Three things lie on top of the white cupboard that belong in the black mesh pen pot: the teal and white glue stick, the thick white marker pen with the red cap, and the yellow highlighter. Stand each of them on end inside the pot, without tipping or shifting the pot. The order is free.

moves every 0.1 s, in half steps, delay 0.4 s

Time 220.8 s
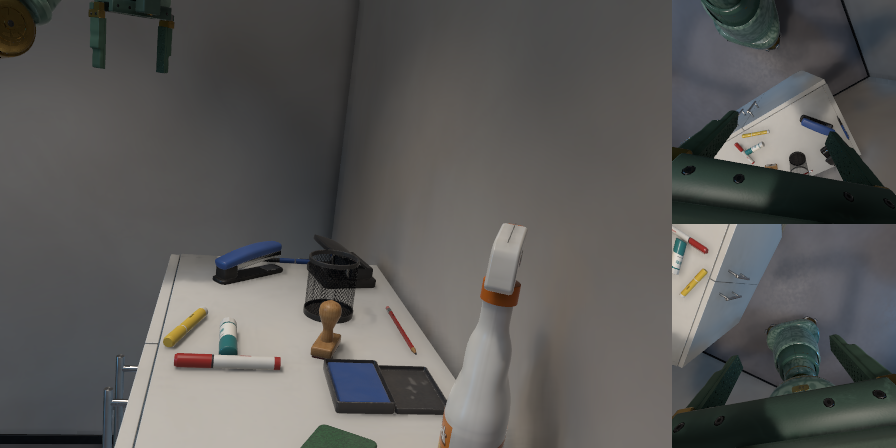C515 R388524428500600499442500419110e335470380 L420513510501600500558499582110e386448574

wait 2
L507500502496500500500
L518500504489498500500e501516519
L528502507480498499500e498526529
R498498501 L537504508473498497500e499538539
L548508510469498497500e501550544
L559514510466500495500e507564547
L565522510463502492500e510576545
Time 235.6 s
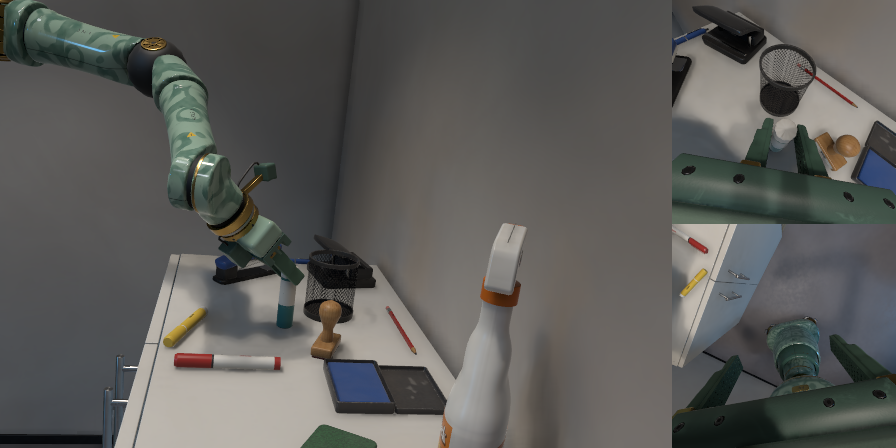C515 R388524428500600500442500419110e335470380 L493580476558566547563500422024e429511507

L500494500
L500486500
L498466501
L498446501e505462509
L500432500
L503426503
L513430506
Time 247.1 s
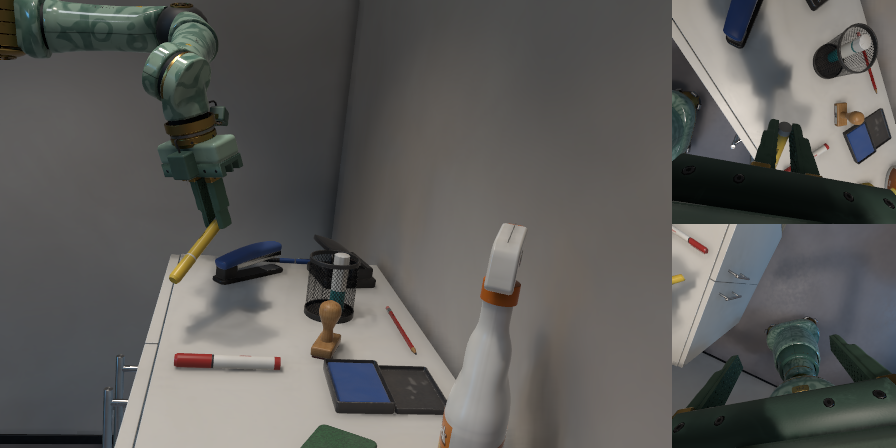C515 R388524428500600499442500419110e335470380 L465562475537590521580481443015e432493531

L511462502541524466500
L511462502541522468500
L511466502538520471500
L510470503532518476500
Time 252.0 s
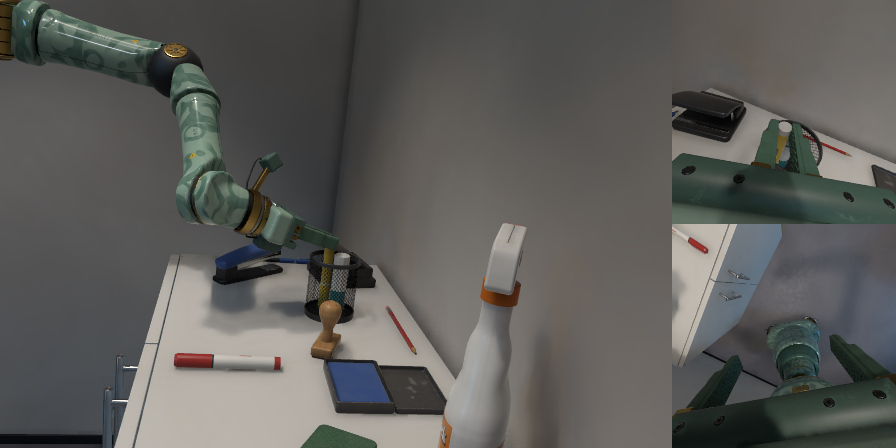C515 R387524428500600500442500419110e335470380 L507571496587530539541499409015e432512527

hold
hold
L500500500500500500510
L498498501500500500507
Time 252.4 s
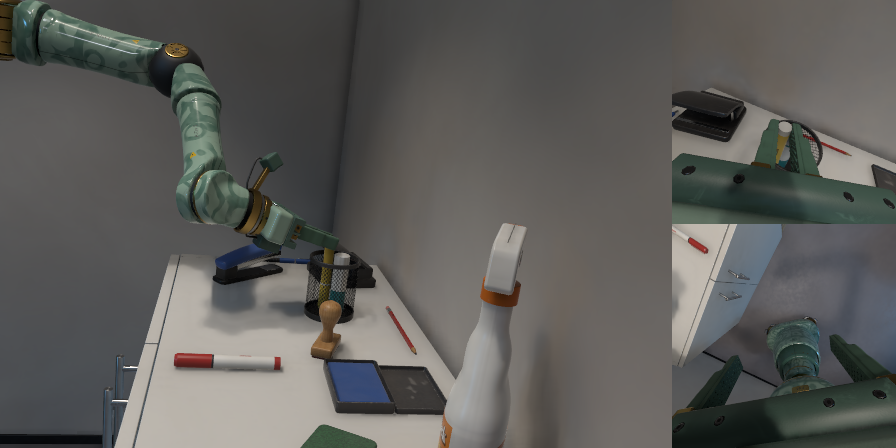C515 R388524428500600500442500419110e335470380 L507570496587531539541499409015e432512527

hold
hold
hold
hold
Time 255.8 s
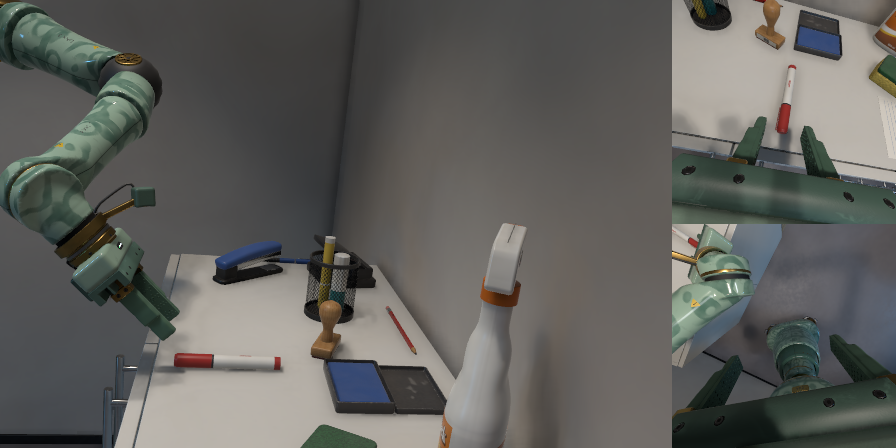C515 R388524428500600500442500419110e335470380 L458588434570570512515501401044e423519494

L501500502
L505504502
L514512503
L523520504
L525528504
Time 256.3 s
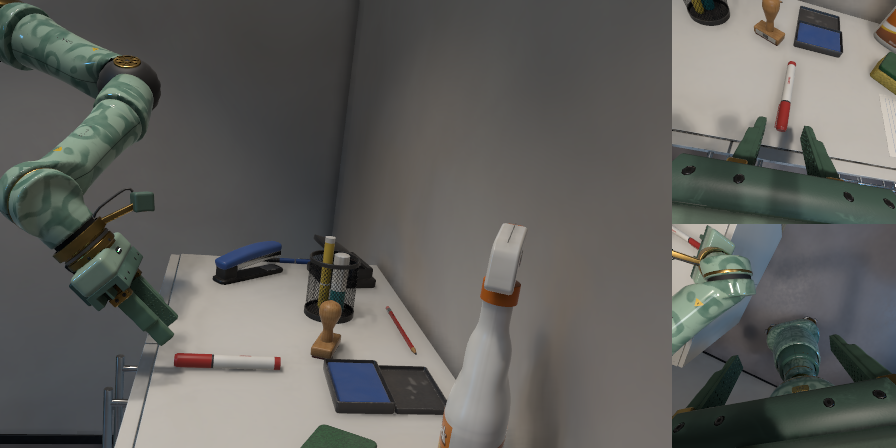C515 R388524428500600500442500419110e335470380 L458588434570571511515500401044e423519494

L520532503
L512530504498500501500e494512496
L505524502e494506496
L502514499
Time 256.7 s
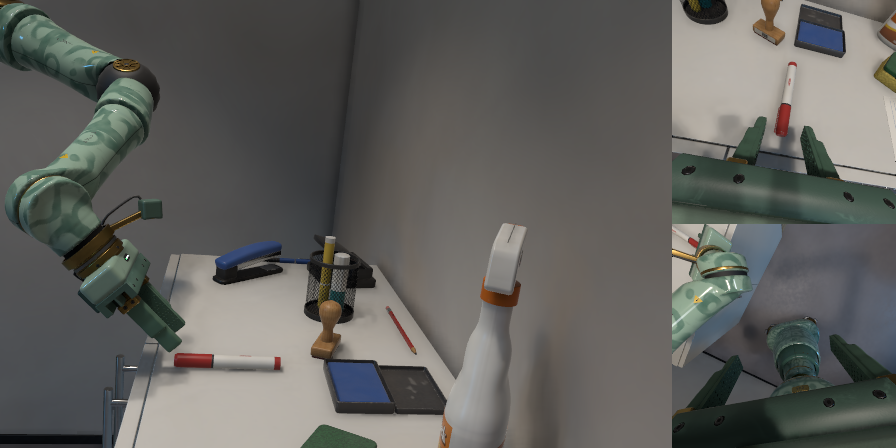C515 R388524428500600500442500419110e335470380 L461591435570571511516501401044e422521494

L499506498499500498466
hold
L501500502
hold
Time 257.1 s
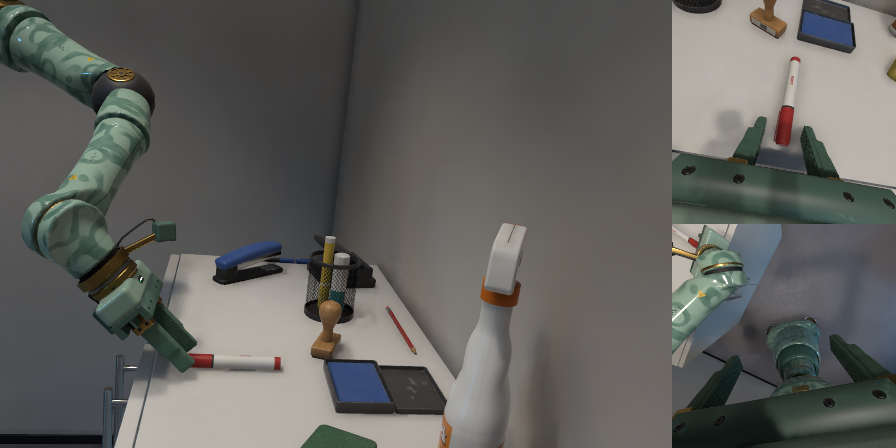C515 R388524428500600500442500419110e335470380 L465598435570571511516500401044e420524492

hold
hold
hold
hold
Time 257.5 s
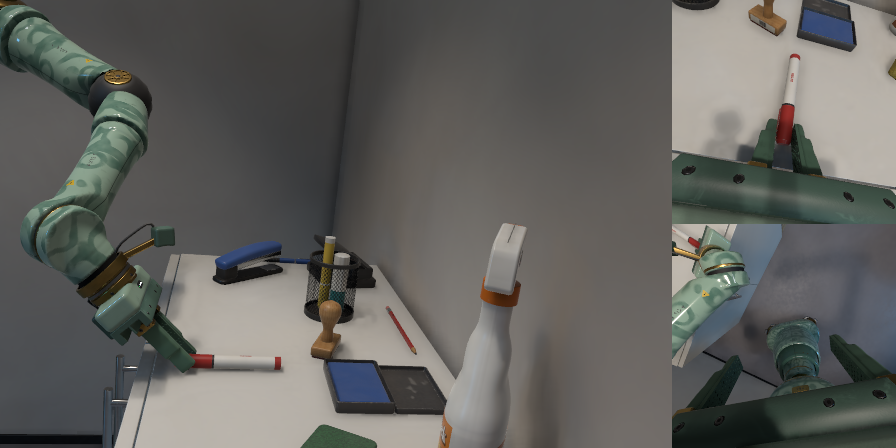C515 R388524428500600500442500419110e335470380 L465599435570570511516500401019e420524492

L500494500
L500484500
L501458504497498503500
L501434508493496505500
L505408519486486507500
L512394532477478513500
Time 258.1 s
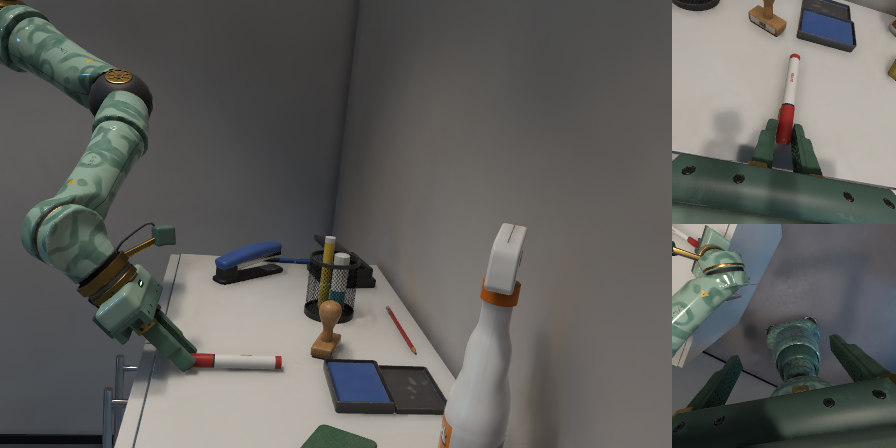C515 R388524428500600500442500419110e335470380 L465597435570570511516500401019e421524493

L515396541470472517500
L517408547465468519500
L518430549463466520500e519458576
L518450549463464522500
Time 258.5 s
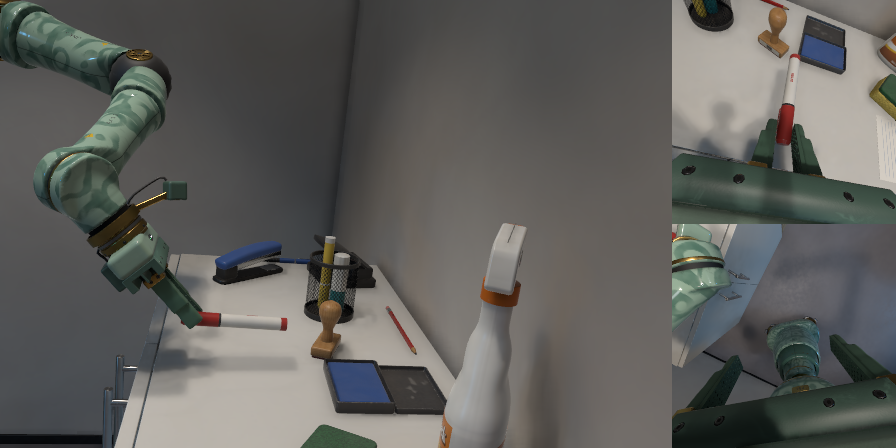C515 R388524427500600500442500419110e335470379 L466579439565576509525490404019e428513503

L518460549463464522500
L518464549463466520500
L518466549463466520500
L518466549463466520500
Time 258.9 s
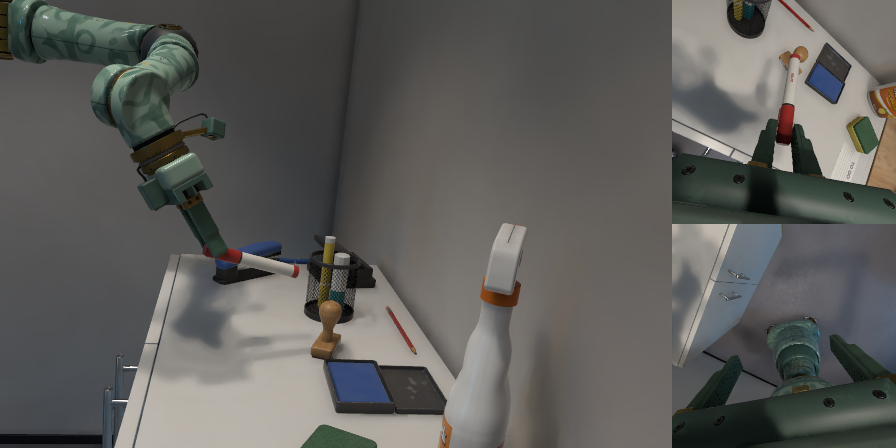C515 R388524428500600500442500419110e335470379 L470565448553585502548473417019e432505516

L515466548463468520500
L515466548463466520500
L518466549463466520500
L518466549463468520500
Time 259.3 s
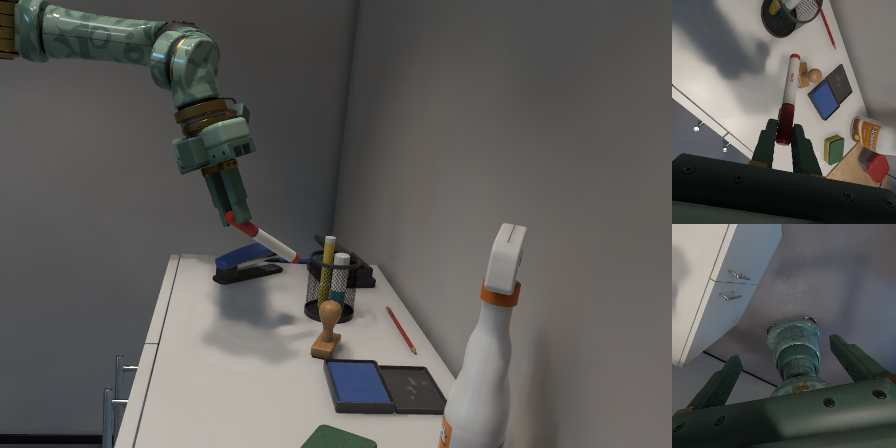C515 R388524428500600500442500419110e335470379 L474557459539591489572462443019e433502533

L518466549463468522500
L518466549463466520500
L517466547463466520500
L515466548463468520500
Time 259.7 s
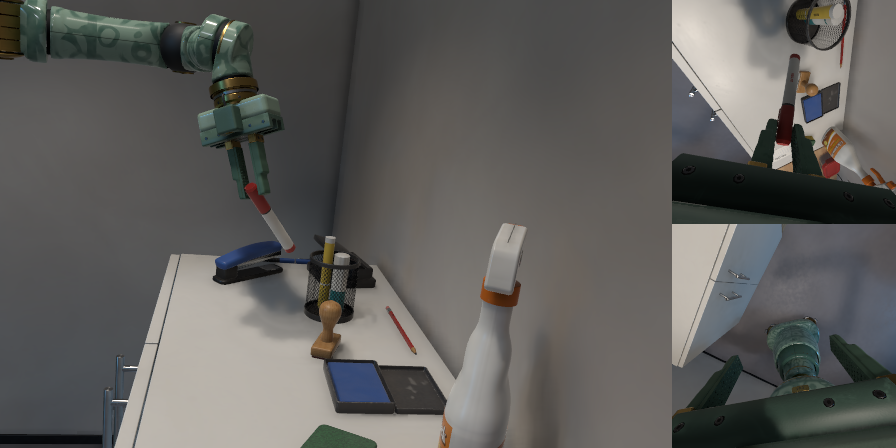C515 R388524428500600500442500419110e335470379 L478550470530591471589462475019e430502549

L518468549465468519500
L518468549465468519500
L515472541468470518500
L512476534473476514500
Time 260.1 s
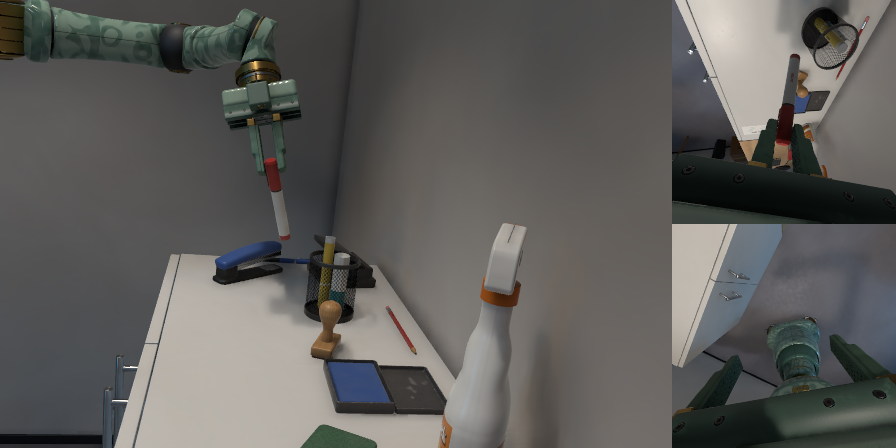C515 R388524428500600500442500419110e335470379 L482542481526584453596475509019e425502563

L508484521482486509500
L502492512491494505500
hold
hold
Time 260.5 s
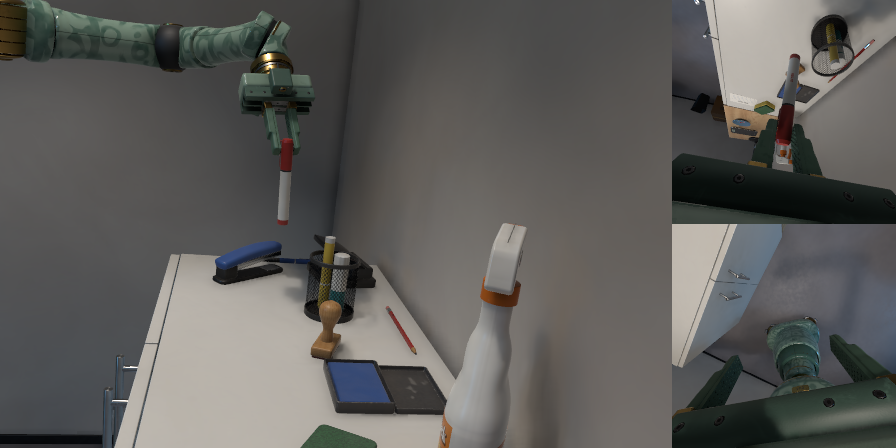C515 R388524428500600500442500419110e335470379 L486536491528574439593494536019e418503573

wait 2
L504498499
L514498497
L533498492500498500500
L550498486
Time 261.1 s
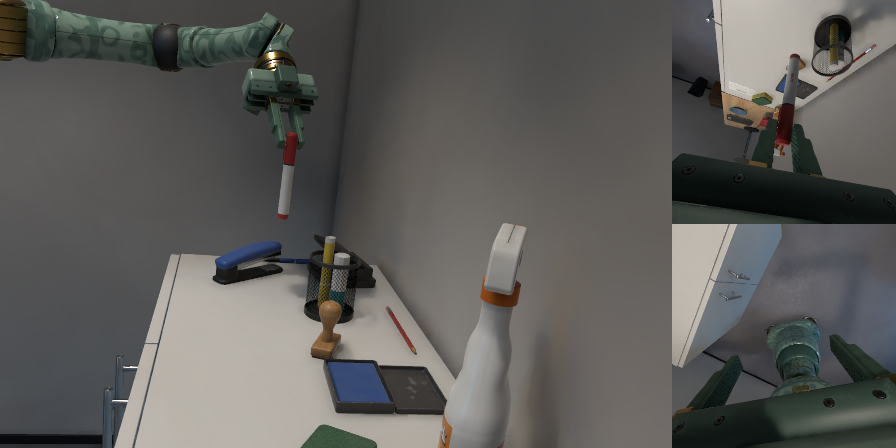C515 R388524428500600500442500419110e335470380 L487535493529571436591500541019e416503576

L566498482e533498445
L572498482e539494432
L563498485501498497500
L548504491
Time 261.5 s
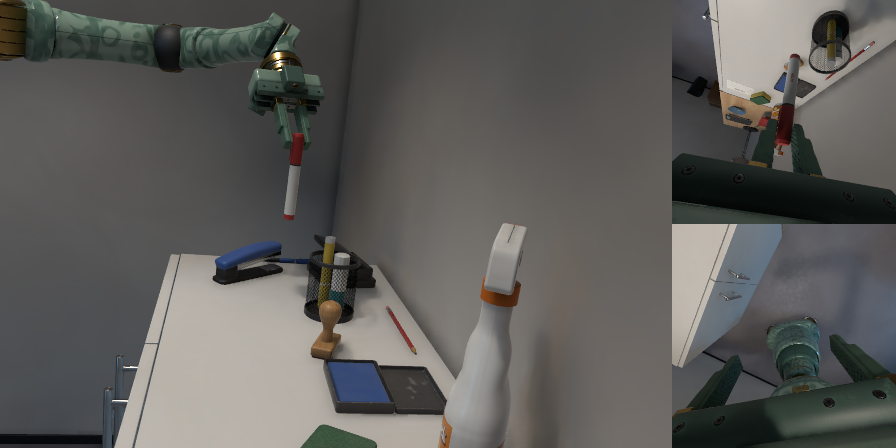C515 R388524428500600499442500419110e335470380 L491535492529571436591500541019e419503573

L528516494
L510532498
L502548499
L500558500
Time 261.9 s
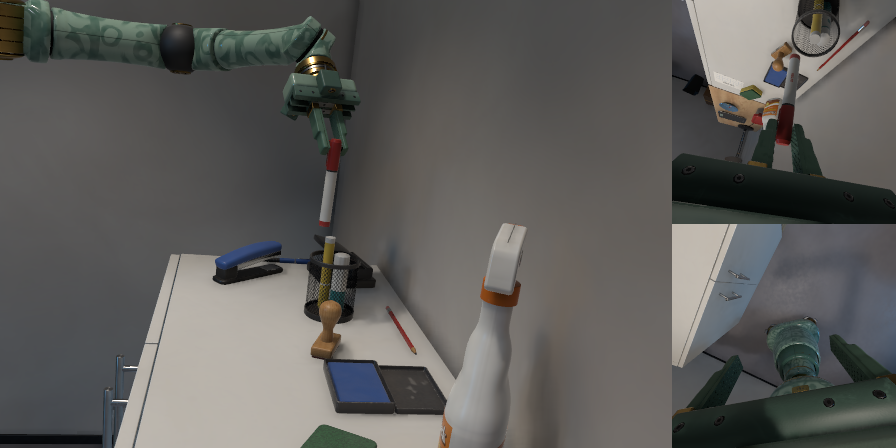C515 R388524428500600499442500419110e335470380 L505535488528571436591500541019e426503559

L500566500
L502566499
L506566500
L510564498
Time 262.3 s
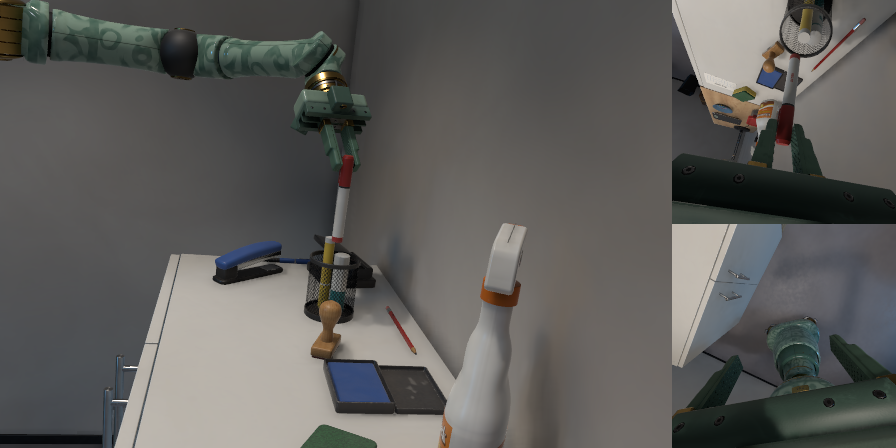C515 R388524428500600500442500419110e335470380 L509542488529571436591500541019e428506555

L506558498
L503550501
L501532502e501508491
L500514500
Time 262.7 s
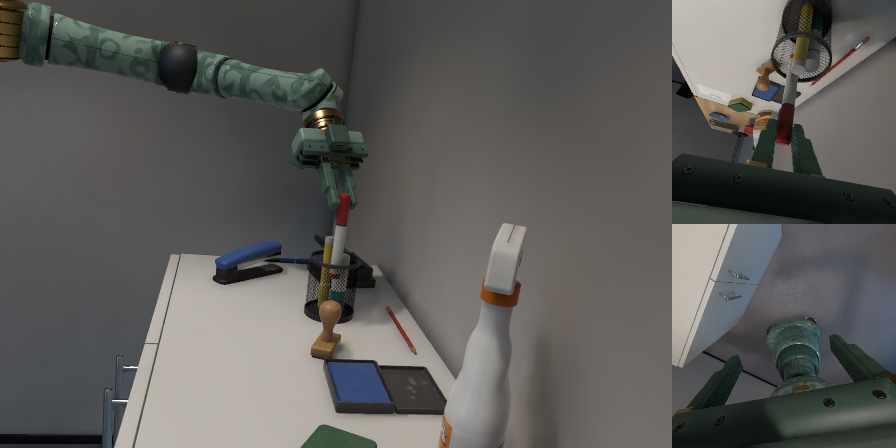C515 R388524428500600500442500419110e335470380 L509557487529571436591500541019e428512553

hold
hold
L498498501
hold
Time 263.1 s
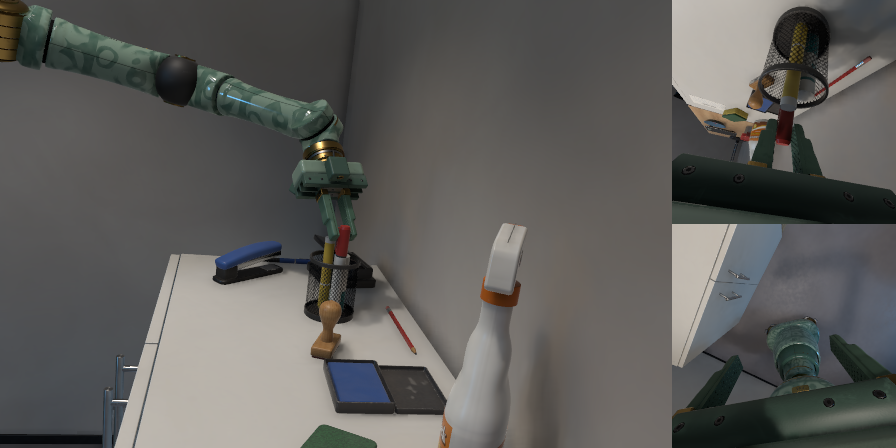C515 R388524428500600500442500419110e335470380 L510568487529571436591500541019e428517550

hold
L500502500
L500506500
L497508499
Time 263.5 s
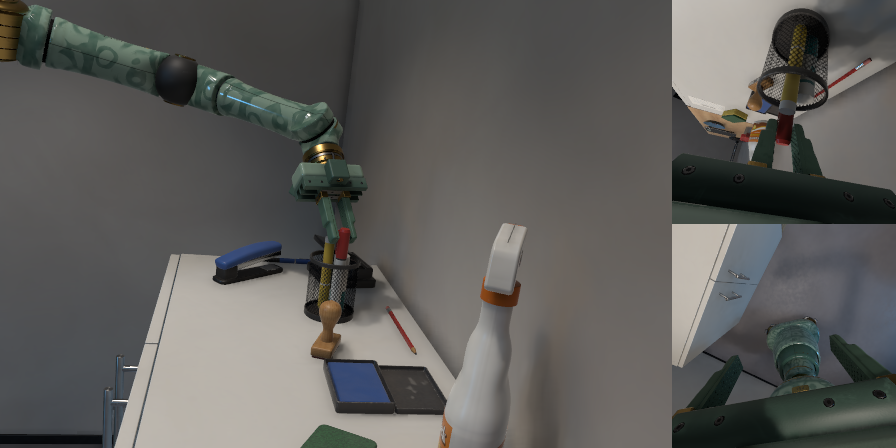C515 R388524428500600500442500419110e335470380 L510569487529571436591500541019e428517549

L498508501
L498508501
L500508500
L501508502
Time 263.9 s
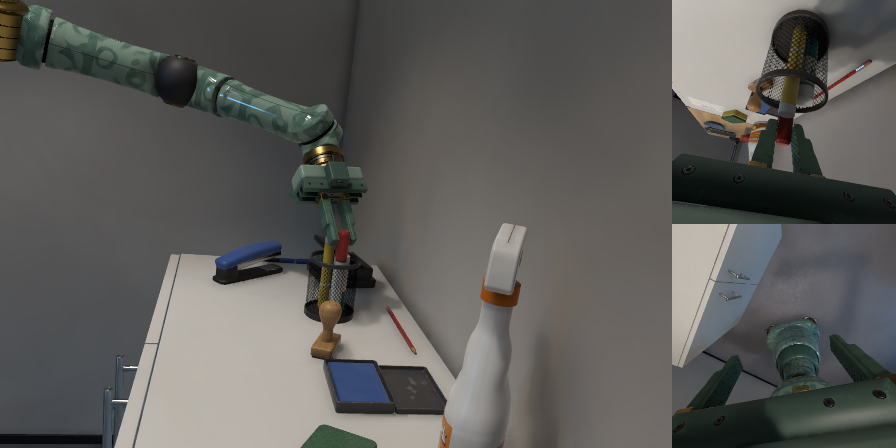C515 R388524428500600500442500419110e335470380 L510570487529571436591500541019e428517549

L498508501
L498498501
hold
hold
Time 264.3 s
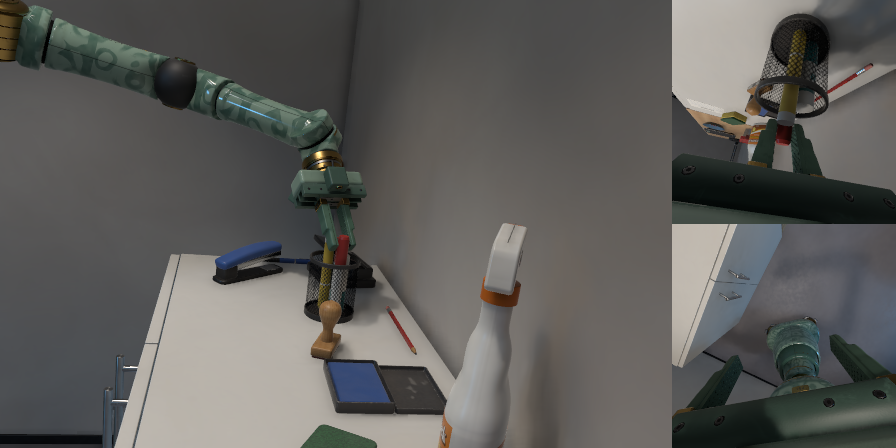C515 R388524428500600500442500419110e335470380 L510572487529571436591500541019e428518548

hold
hold
hold
L500500500500500500510
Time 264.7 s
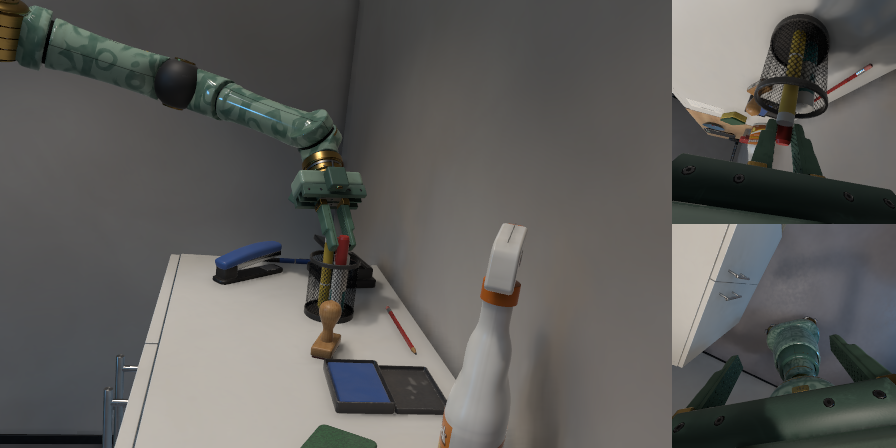C515 R388524428500600500442500419110e335470380 L510572487529571436591500541019e428518548

L498498501500500500507
hold
hold
L500498500
hold
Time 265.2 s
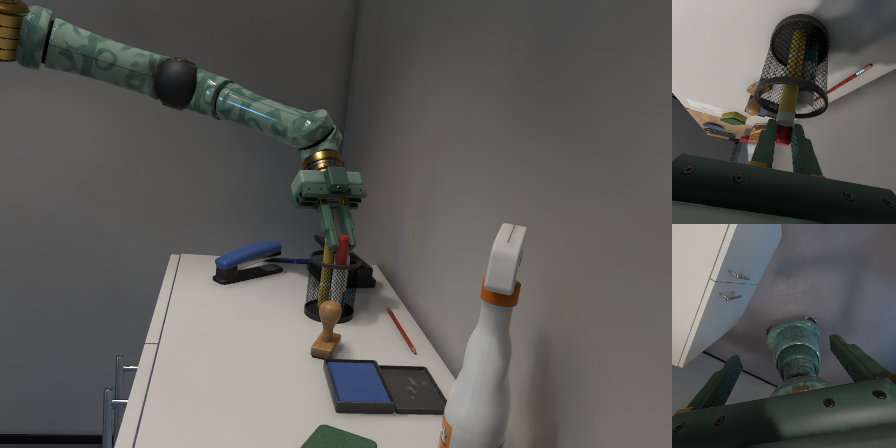C515 R388524428500600500442500419110e335470380 L510572487529571436591500541028e428518548

hold
hold
hold
hold
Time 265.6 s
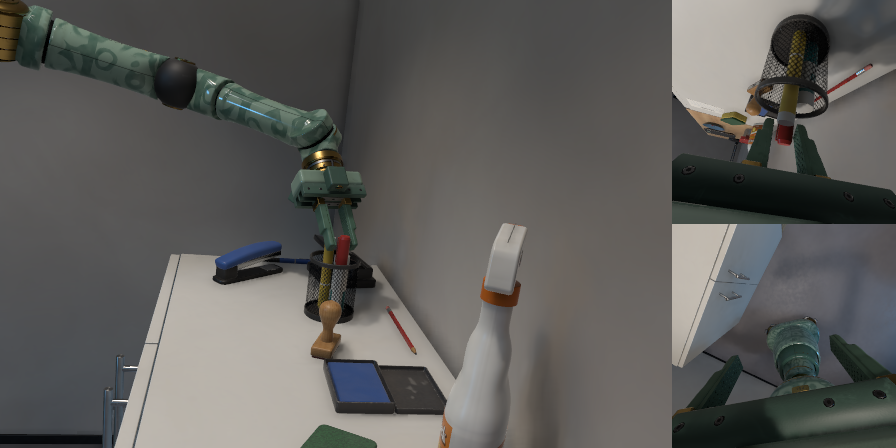C515 R388524428500600500442500419110e335470380 L510572487529571436591500541026e428518548

hold
L498492501
L498482501
L498460501
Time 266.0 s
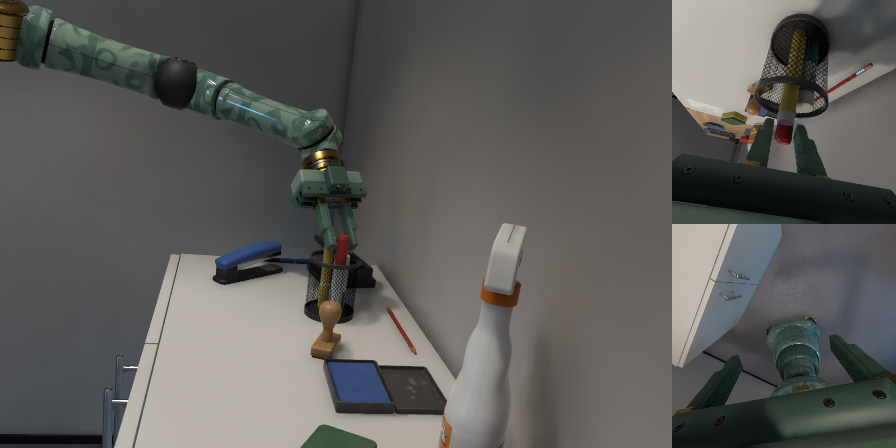C515 R388524428500600500442500419110e335470380 L510572487529571436591500541026e428518548

L498440501
L496432506
L492432514500500500540
L481442535500500500540
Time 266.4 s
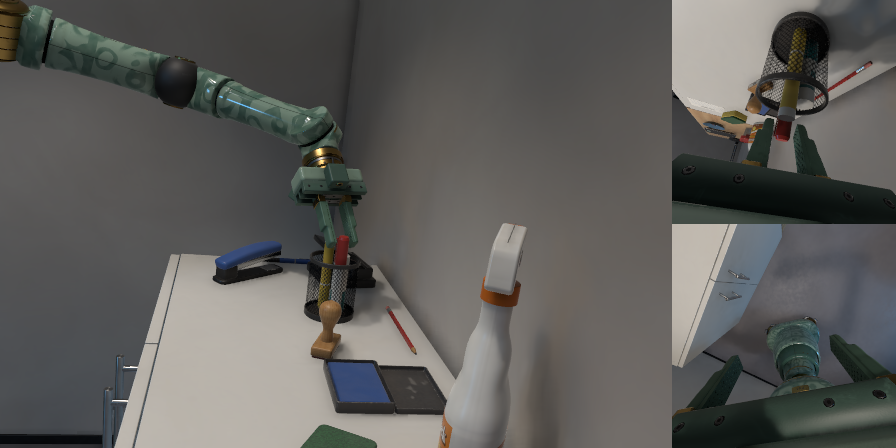C515 R388524428500600500442500419110e335470380 L510570487529571436591500541026e428517549

L472454557500500500540
L467460567498500501540
L467466566498502501540
L477478547500502500531
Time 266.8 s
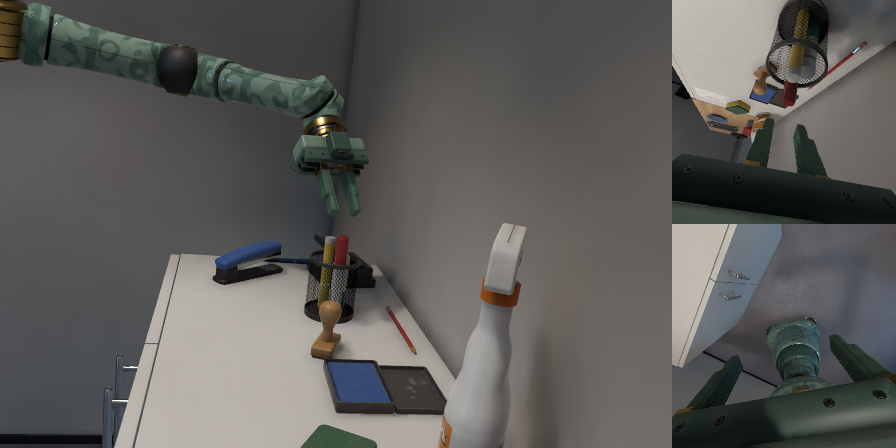C515 R388524428500600500442500419110e335470380 L509554489530571436591499542039e427510557

L487488524
L495496508
hold
hold
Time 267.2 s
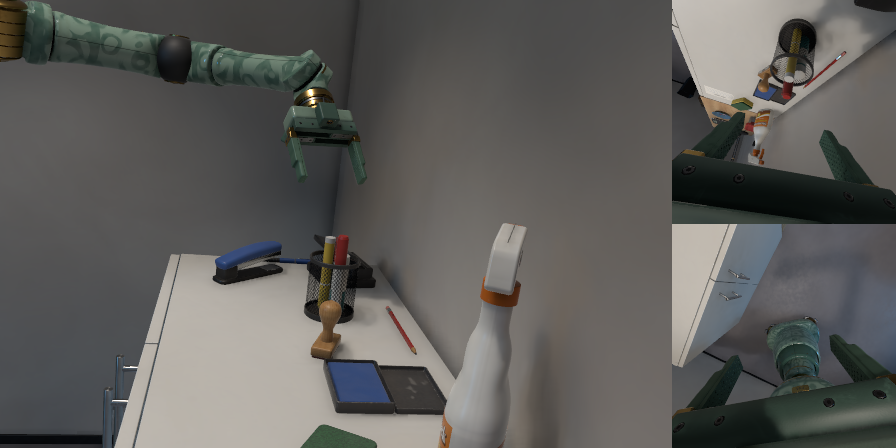C515 R388524428500600500442500419110e335470380 L503546504530571436591499542110e420507570

hold
hold
hold
hold
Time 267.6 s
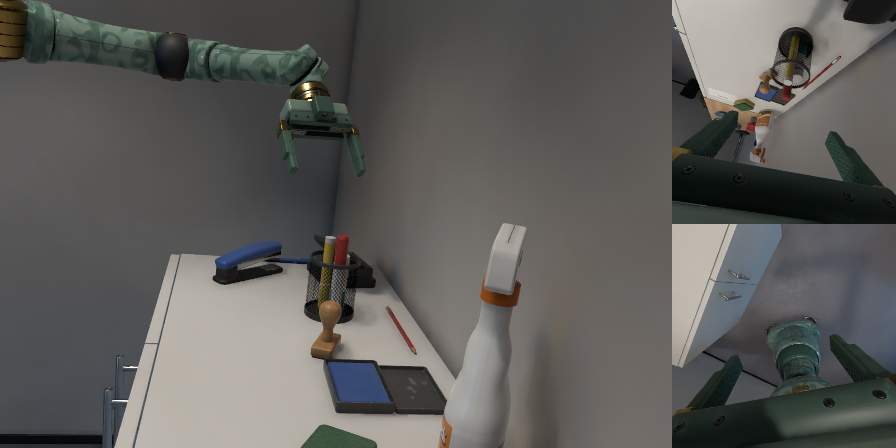C515 R388524428500600500442500419110e335470379 L502546505529571436591499541110e420507571

hold
hold
hold
hold
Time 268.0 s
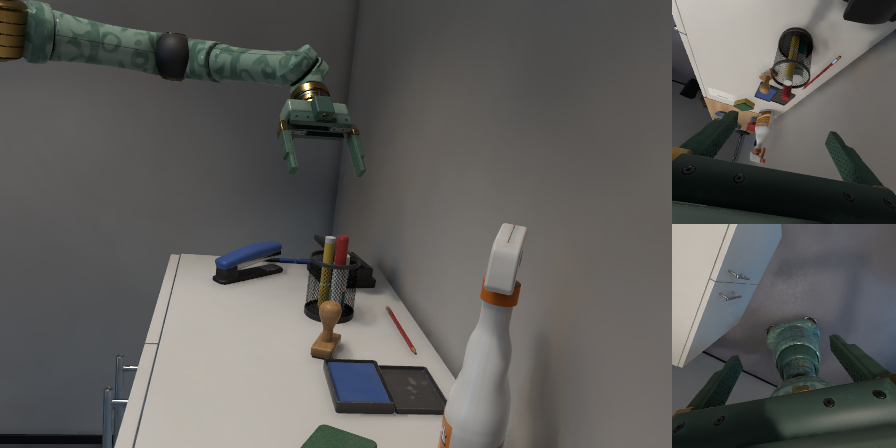C515 R388524428500600500442500419110e335470380 L502546505529571436591500541110e420507571

hold
hold
hold
hold
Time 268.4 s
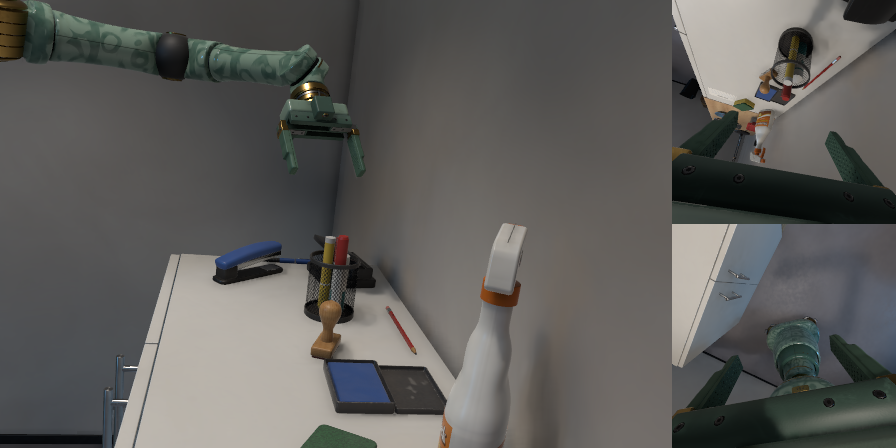C515 R388524428500600500442500419110e335470380 L502546505529571436591500541110e420507571

done
